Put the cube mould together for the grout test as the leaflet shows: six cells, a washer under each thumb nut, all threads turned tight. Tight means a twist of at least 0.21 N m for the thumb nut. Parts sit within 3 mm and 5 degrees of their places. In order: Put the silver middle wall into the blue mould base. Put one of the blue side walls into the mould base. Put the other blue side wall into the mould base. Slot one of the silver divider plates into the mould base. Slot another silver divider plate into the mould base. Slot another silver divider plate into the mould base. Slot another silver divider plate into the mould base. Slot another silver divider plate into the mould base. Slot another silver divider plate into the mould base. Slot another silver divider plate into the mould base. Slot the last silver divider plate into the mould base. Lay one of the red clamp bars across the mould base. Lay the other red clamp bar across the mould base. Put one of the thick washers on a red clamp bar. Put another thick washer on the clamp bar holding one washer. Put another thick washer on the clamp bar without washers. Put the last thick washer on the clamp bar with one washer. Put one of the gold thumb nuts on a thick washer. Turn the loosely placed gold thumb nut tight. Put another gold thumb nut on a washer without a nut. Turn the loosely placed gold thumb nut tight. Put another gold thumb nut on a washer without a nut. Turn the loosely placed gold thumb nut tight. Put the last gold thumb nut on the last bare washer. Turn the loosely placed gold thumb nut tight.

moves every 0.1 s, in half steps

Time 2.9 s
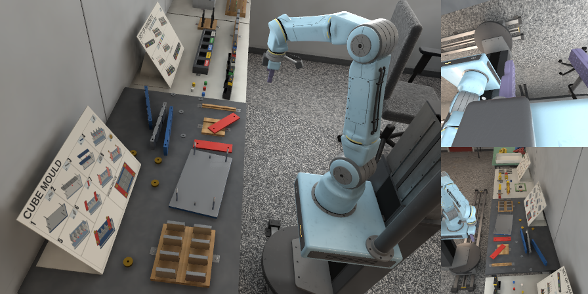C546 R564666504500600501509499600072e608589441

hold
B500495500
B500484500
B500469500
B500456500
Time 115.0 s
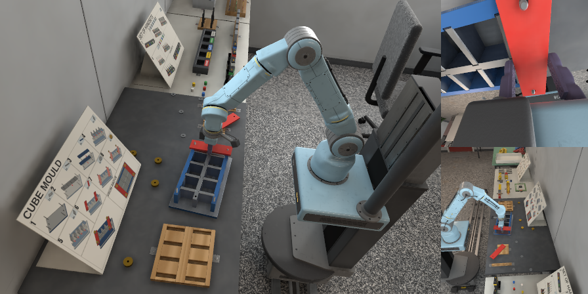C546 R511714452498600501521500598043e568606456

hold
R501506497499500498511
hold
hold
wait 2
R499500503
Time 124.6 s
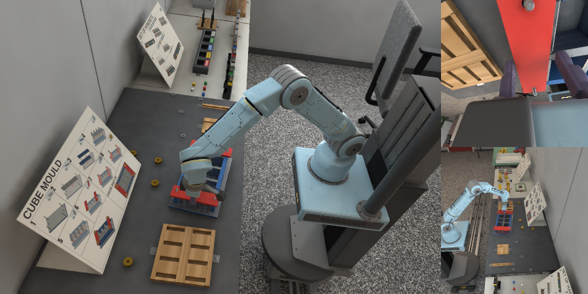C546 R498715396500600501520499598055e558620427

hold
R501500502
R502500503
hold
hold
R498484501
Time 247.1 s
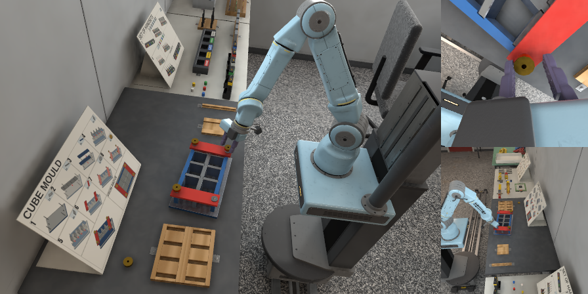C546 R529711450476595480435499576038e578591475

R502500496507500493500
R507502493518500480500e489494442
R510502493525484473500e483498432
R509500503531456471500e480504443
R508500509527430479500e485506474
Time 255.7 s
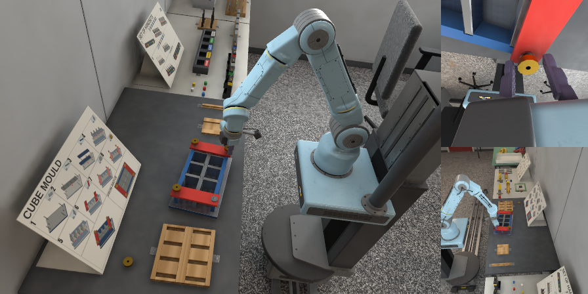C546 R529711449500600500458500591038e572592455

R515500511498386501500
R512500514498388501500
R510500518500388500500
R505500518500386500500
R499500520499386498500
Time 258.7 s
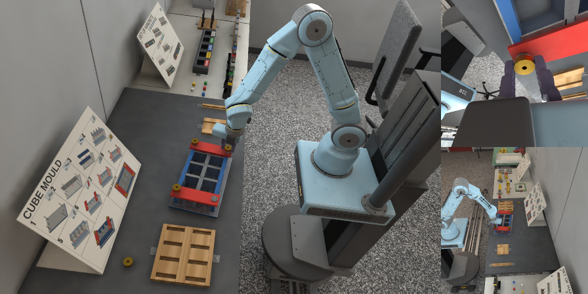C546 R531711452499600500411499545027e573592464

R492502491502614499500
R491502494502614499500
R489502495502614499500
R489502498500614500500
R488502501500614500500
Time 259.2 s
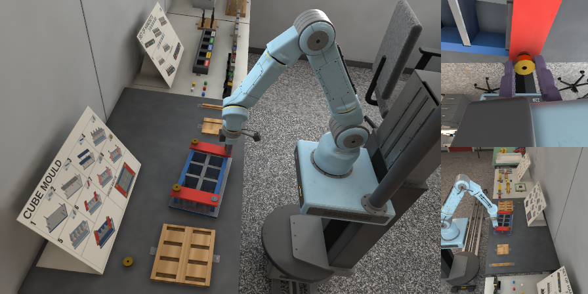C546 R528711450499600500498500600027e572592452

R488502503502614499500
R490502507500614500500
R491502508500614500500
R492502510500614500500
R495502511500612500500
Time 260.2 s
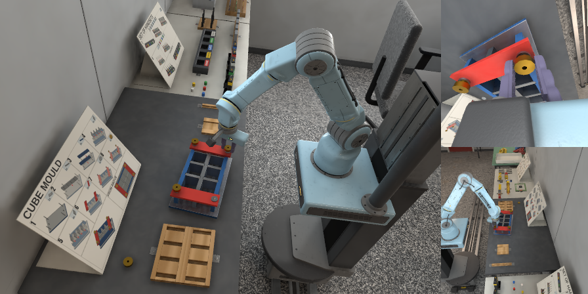C546 R525711455500600500584500445027e569597432

R508502509501614502500
R511502505501614502500
R511502502501612502500
R510502500501602502500
R507502500501586502500
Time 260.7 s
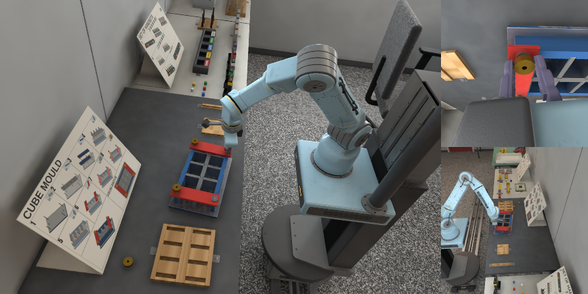C546 R528712457500600500494500400027e569601419

R504500499501558502500
hold
R497500499500504500500
hold
R497500499500500500511
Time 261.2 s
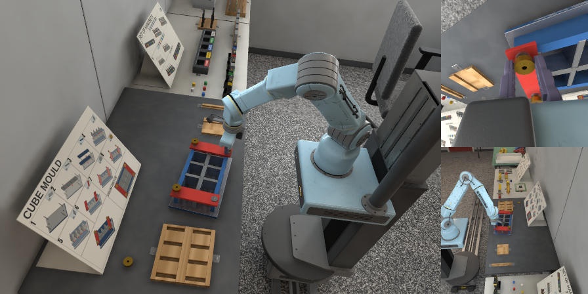C546 R529712456500600500468500405027e569603415

hold
hold
hold
hold
R497502502500478500500
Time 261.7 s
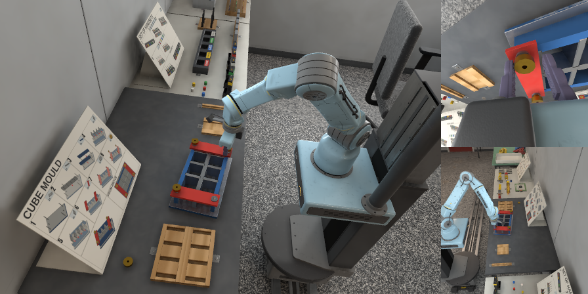C546 R529712457500600500469500405038e569603415

R496502508500448500500
R491502508500418500500
R485500503502398499500
R483500497502388499500
R484500491499386498500
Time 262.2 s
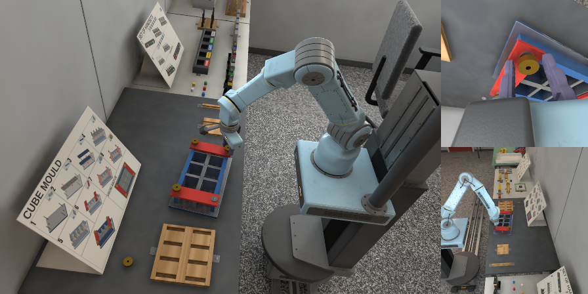C546 R525712457500600501553501415038e569599426

R488500489499388498500
R488500486499386498500
R493500483500386500500
R498500482500388500500
R499500481499388498500
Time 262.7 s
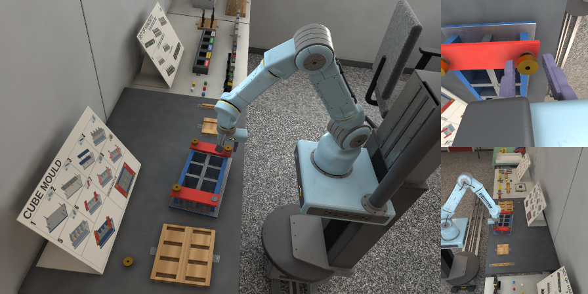C546 R523712453500600500600500507038e569596437

R502500482499386498500
R508500483500386500500
R513500487500388500500
R515500490500386500500
R516500491500388500500
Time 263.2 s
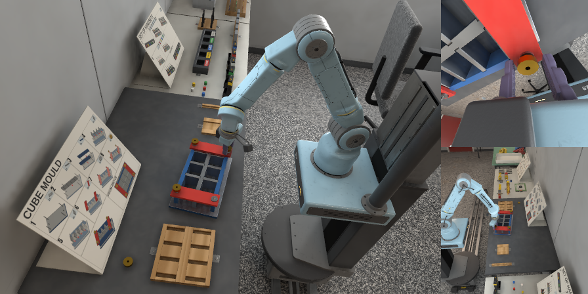C546 R526712449500600500540500591038e570594446

R517498493500386500500
R519500499499386498500
R518500505499386498500
R517500508500388500500
R516500509500388500500
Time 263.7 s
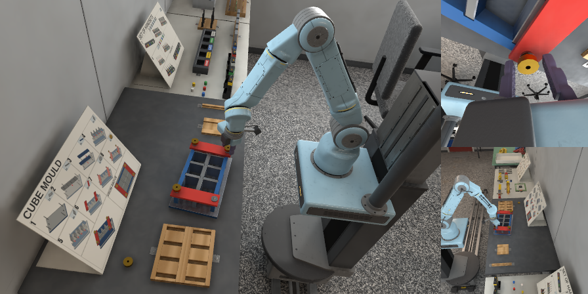C546 R531711450500600501438500578038e572592457

R513500513498386501500
R510500518497386499500
R506500520499386498500
R501500519500388500500
R497500517498388501500
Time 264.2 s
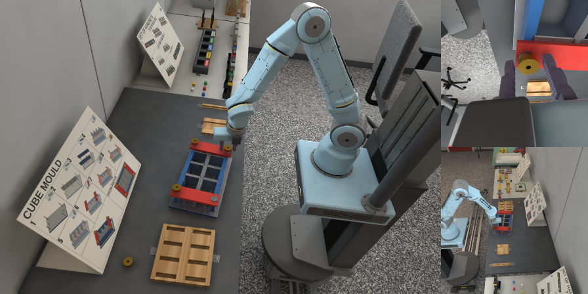C546 R532711454500600501402500482038e573593470

R494500516498388501500
R491500516498390501500
R489500512500392500500
R486500512500392500500
R485500506499398498500
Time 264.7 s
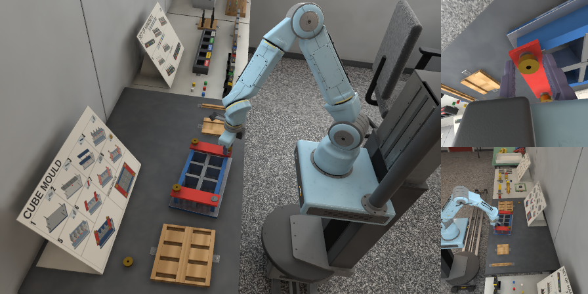C546 R529711458500600501466500406038e573597483

R487500499499412498500
R490500492498438501492
R495500493498470501500
R499500498
hold
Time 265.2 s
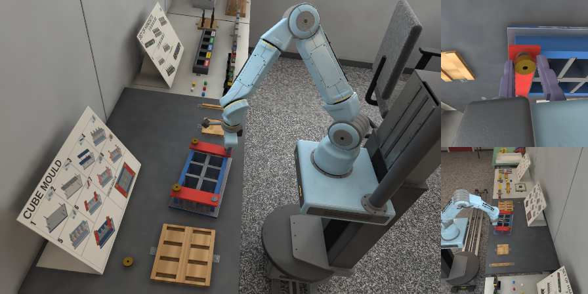C546 R527711457500600500503500400030e572600488

R500500500500502500470
R500500500
hold
hold
R501500502500514500500
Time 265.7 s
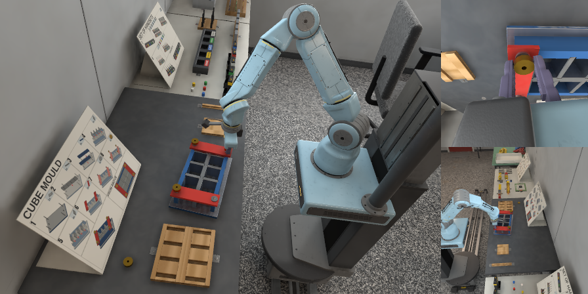C546 R528711456500600500502500400026e572600488

R506500501502542499500
R507500500502572499500
R511500498502596499500
R511500495502606499500
R510500493502608499500
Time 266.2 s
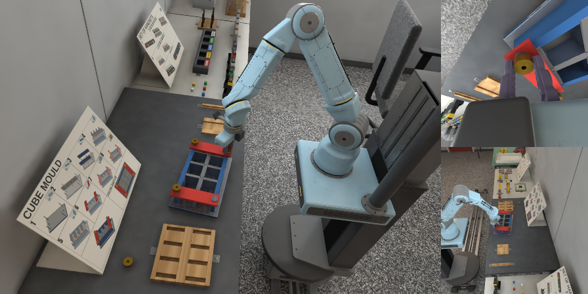C546 R530711455500600500430500428025e572597480

R509502492502610499500
R508502490502610499500
R505502489502614499500
R501502487502616499500
R499502488502614499500
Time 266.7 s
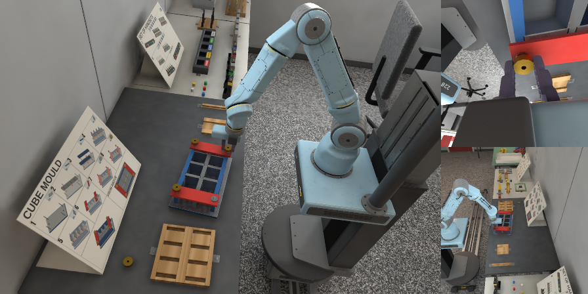C546 R531711452499600500404499527025e573593468

R497502488502614499500
R495502489501614497500
R492502491501614497500
R490502492501614497500
R488502496502612499500
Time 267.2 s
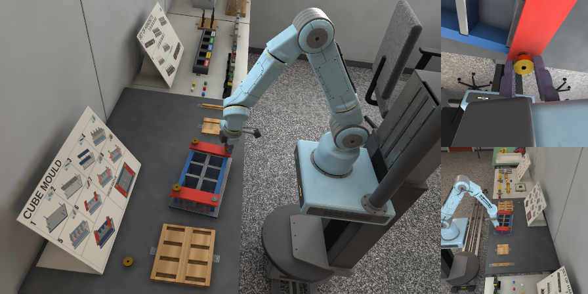C546 R528711450500600500479500598025e572592456

R487502499502614499500
R488502501500614500500
R488502503500614500500
R490502507502614499500
R491502508502614499500
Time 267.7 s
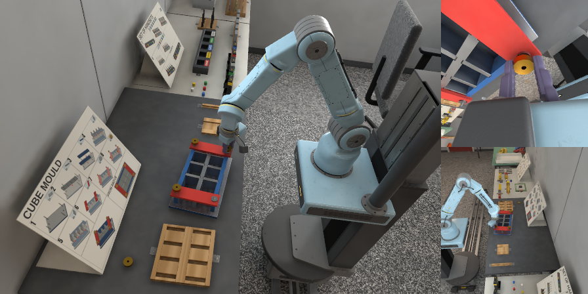C546 R525711451500600500577500564025e571593445

R492502510500614500500
R495502513500612500500
R497502514500612500500
R500502514500614500500
R503502512500614500500
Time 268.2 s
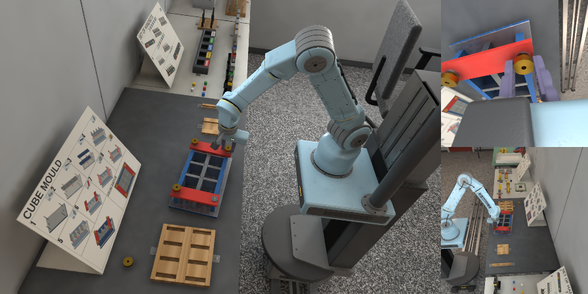C546 R525712454500600500593500463025e569596435

R506502513502614499500e497512463
R508502512500614500500
R510502508501612502500
R512502507501612502500
R512502504501610502500
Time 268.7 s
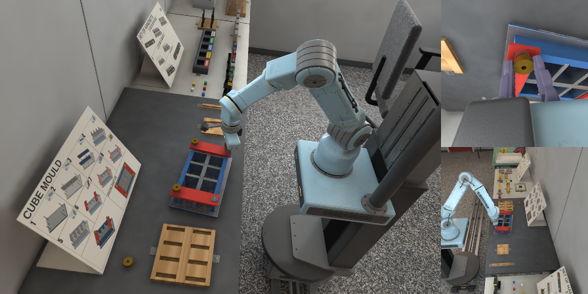C546 R527712456500600500510500401025e569599424

R511502502501592502500
R507500500500568500500
R504500499502536499500
hold
hold
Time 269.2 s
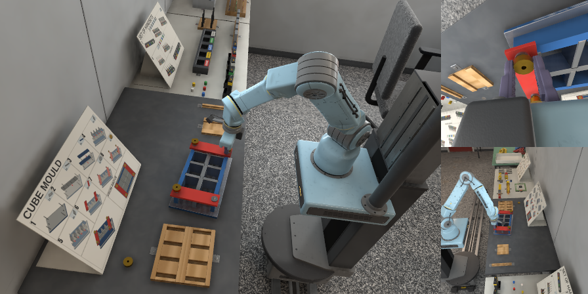C546 R529712456500600500469500405025e569603416

R501500502500500500513
hold
hold
hold
hold
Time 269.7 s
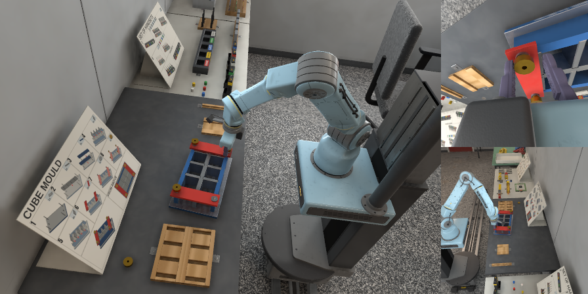C546 R529712456500600500469500405038e569603416

R498502504502478499500
R494502509502446499500
R488500508500418500500
R485500503499398498500
R482500495499388498500
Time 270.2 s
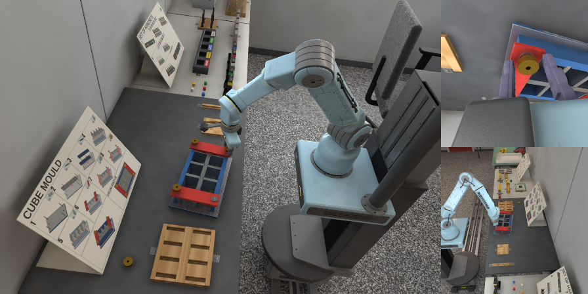C546 R526712457500600500536500407038e568600424

R482500491500384500500
R487498487500384500500
R490500485500384500500
R494500485499386498500
R498500482499386498500
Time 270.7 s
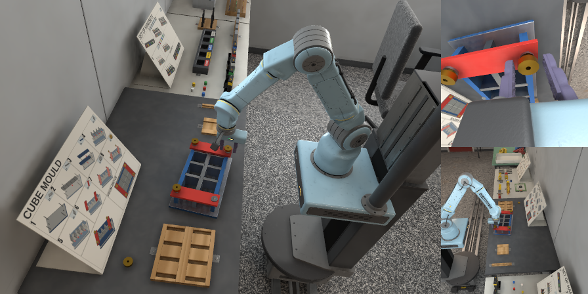C546 R523712454500600500600500490038e569596436

R501500480500386500500
R505500482500386500500
R509500484499386498500
R513500487499384498500
R515500490500386500500
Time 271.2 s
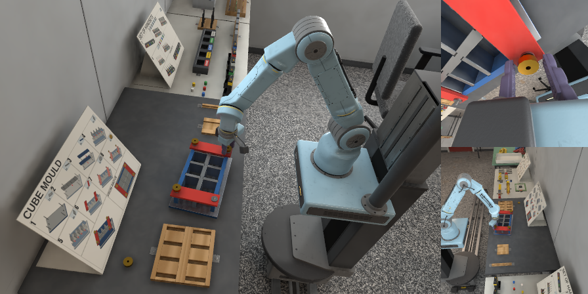C546 R525712449500600500554500584038e570594446

R517500493500384500500
R519500496500384500500
R519500499500386500500
R517500503500386500500
R517500508499386498500
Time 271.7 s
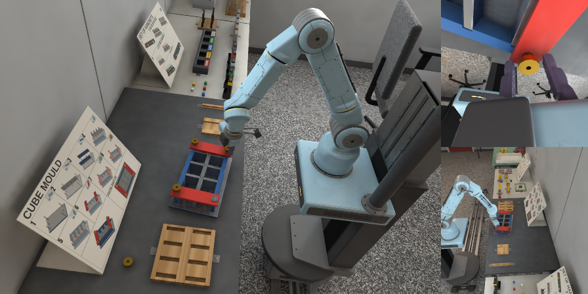C546 R530712449500600501449499586038e572592456

R515500511499384498500
R511500517498386501500
R510500518498386501500
R505498518499384498500
R500500517499386498500
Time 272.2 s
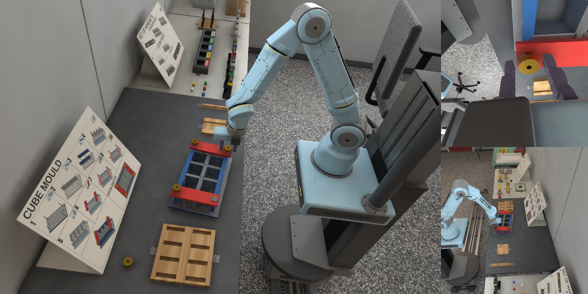C546 R532712453500600501400501494038e573593469

R495500518498390501500
R492500517498390501500
R490500517500390500500
R487500509500400500500
R487500502497414499500
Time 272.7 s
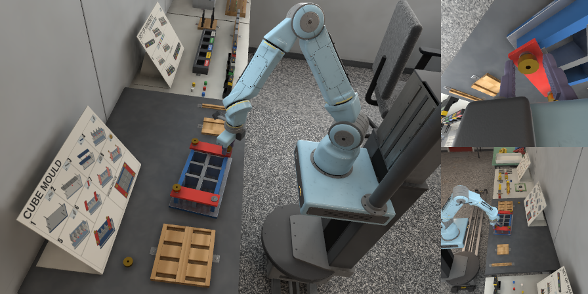C546 R530712457500600501451501413038e573597482

R489500498497440499492
R493500497500472500500
R499500496500494500462
hold
hold
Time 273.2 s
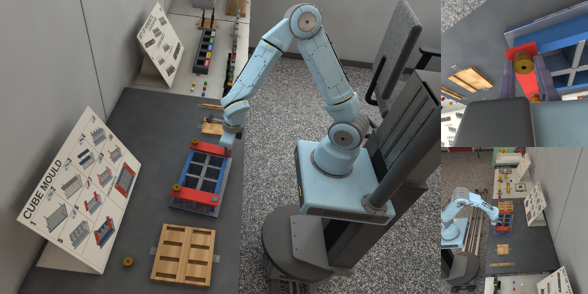C546 R528711456500600500469500405025e572599485

hold
R503502501500516500500
R507502500500546500500
R508502497502574499500
R511502495502596499500
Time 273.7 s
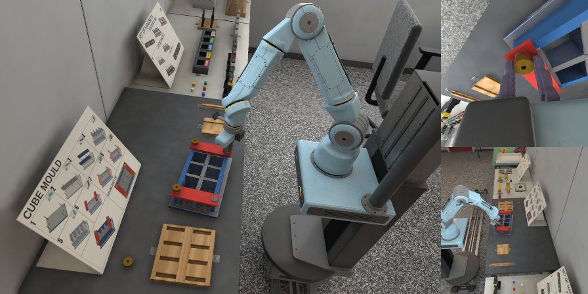C546 R530712456500600500434500425025e572597481

R510502493502606499500
R508502490502610499500
R505502489502610499500
R504502488502612499500
R501502487502610499500
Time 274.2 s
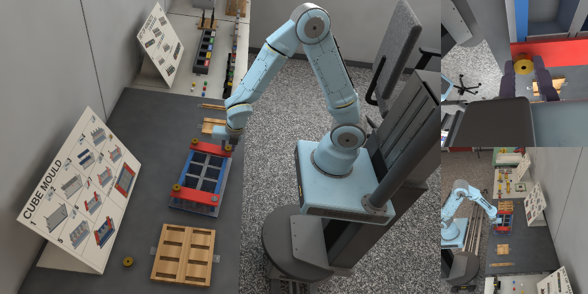C546 R531712453499600500402499518025e573593469

R499502488501610497500
R495502489501610497500
R493502490501610497500
R492502491501610497500
R489502495501608497500
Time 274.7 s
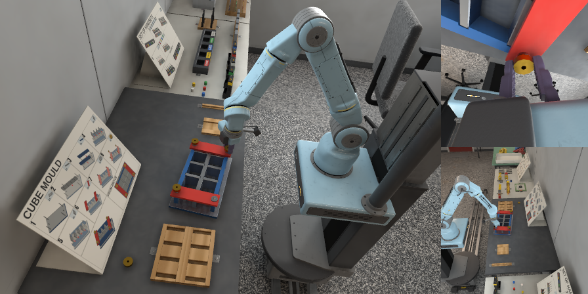C546 R529712450499600500465500594025e572592457

R488502496502608499500
R487502499502610499500
R488502501500608500500
R488502503500608500500
R490502507500610500500
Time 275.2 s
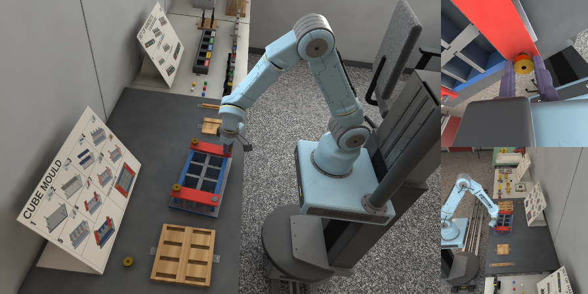C546 R526712451500600500563500577025e571593447

R491502508500608500500
R492502510500608500500
R495502511500610500500
R498502511500608500500
R499502513502608499500
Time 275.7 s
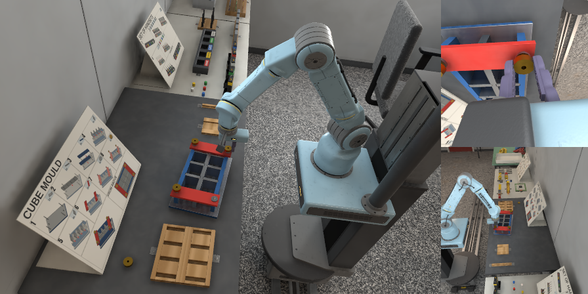C546 R525712454500600500599500485025e570595438

R502502513500608500500
R505502511501608502500e497510468
R507502510501608502500
R508502509501610502500
R510502508501604502500
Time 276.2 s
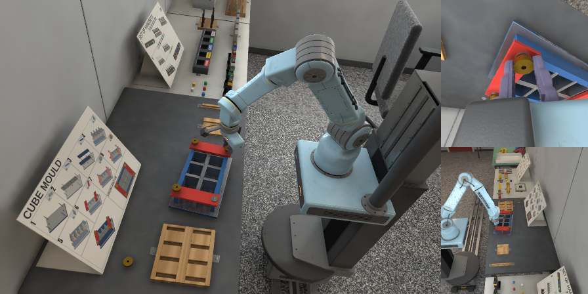C546 R527712456500600500538500408025e569598427

R511502505501600502500
R509500503501588502500
R508500502500576500500
R507500500500560500500
R504500499502548499500
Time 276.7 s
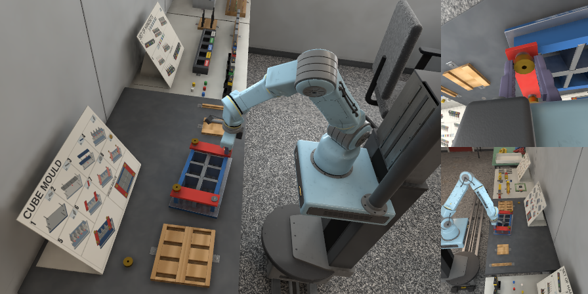C546 R529712456500600500471500404026e569602417

R503500498502532499500
hold
hold
hold
R503502498500526500500
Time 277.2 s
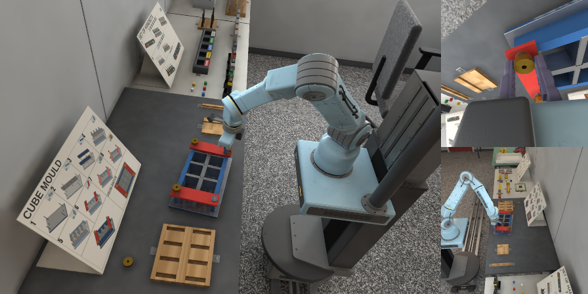C546 R529712456500600500460500409027e569603415

R507502495498550501500
R504500495501550502500
R502500496500536500500
R501500497500520500500
hold
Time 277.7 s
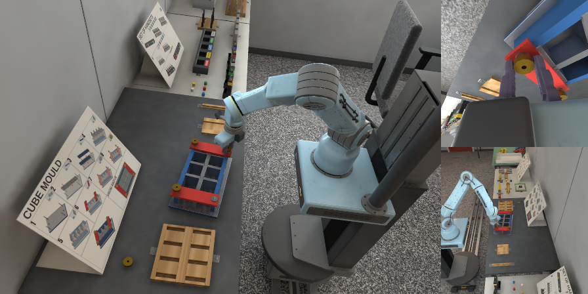C546 R530712456500600500432500427026e569606409

hold
R500500500500498500512
hold
hold
hold
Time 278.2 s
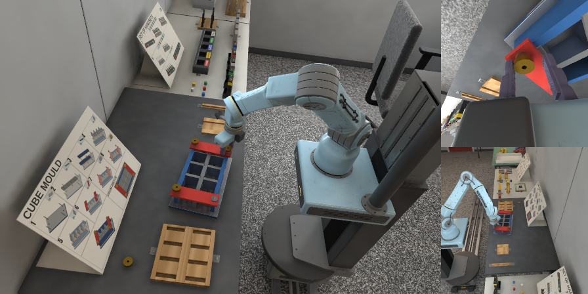C546 R530712456500600500432500427038e569607409

hold
hold
R499482498
R497464495
R484456477498492501500
R466454453496484505500
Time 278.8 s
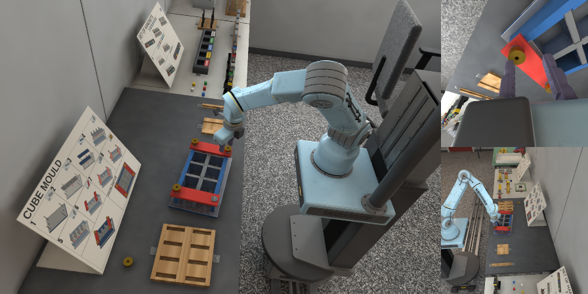C546 R528705452500600500435499424038e573604408

R453470435494474509500
R441488421492466510500
R437496415492462510500
R436498413492460513500
R436500413493460515500
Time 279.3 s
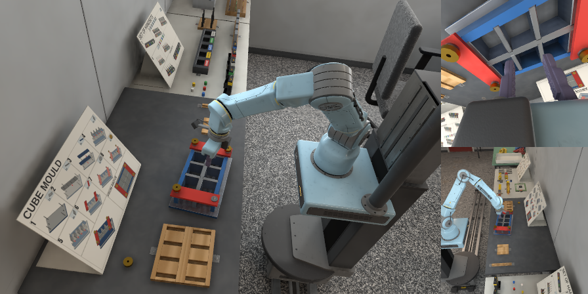C546 R511702431490599492464489407038e576603406

R435502416495462513500
R437502415496462515500
R435500416496462515500
R435500416497460517500
R435502416497460517500
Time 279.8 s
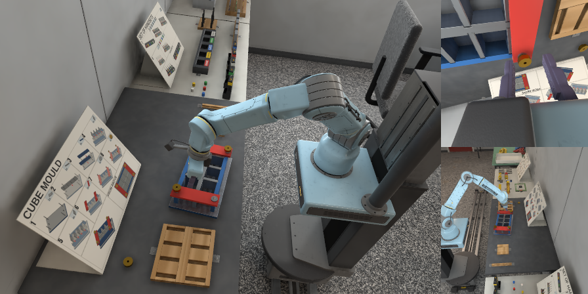C546 R493702408481597483502483401038e571609403

R437500415498462518500
R438500416498464518500
R436500418498464518500
R435502419499462520500
R434502414500462522500
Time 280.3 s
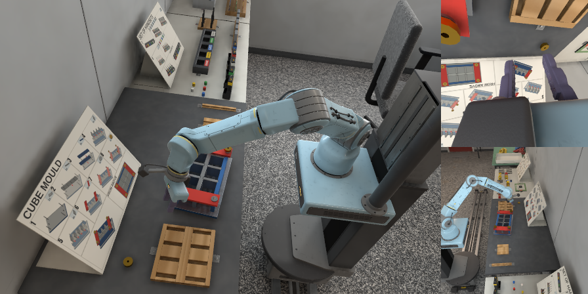C546 R476702384472593474539486409038e564619400

R435502416503464522500
R436508418503466522500
R437518419502468521500
R444538425502472518500
R449558436503478515500
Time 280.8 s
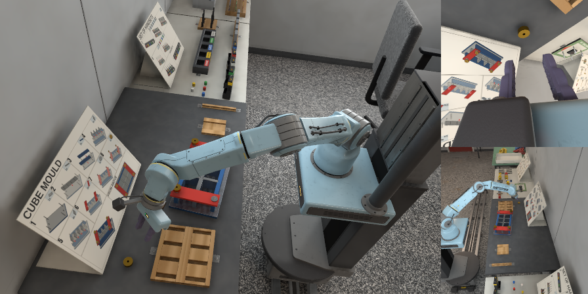C546 R459707363465588468565498424038e554637397

R459576448501486509500
R470586463499494506500
R480572477
R487552485499498503500
R492526496
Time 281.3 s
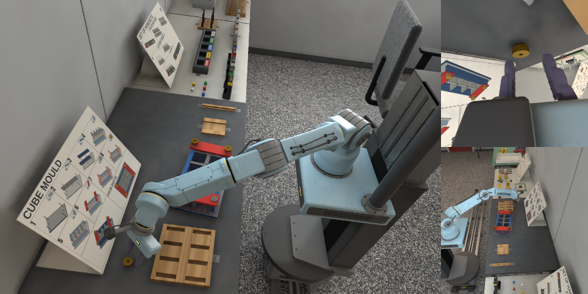C546 R453724354463586466569501428038e547659396

R497512499500500500500
hold
hold
R493510500
R484520499500502500500
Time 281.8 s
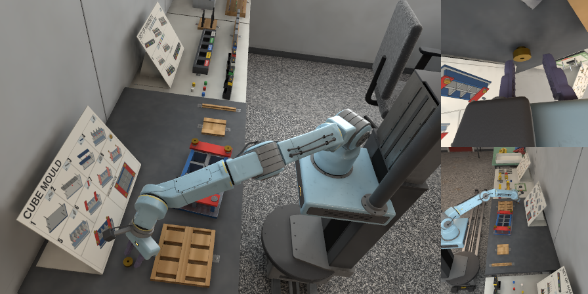C546 R451726354463587466569501427038e546663397

R483528497
R489526491500500500492
R495516493
R501506494
hold
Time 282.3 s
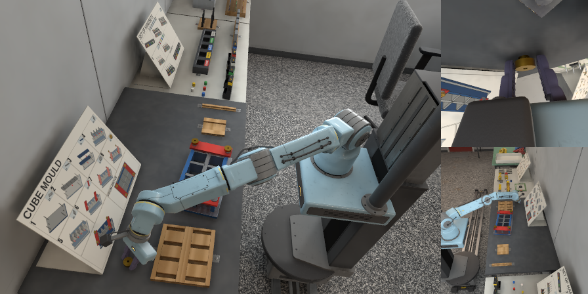C546 R450730353463587466568501427030e543673400

hold
hold
R500500500500500500470
hold
hold
hold
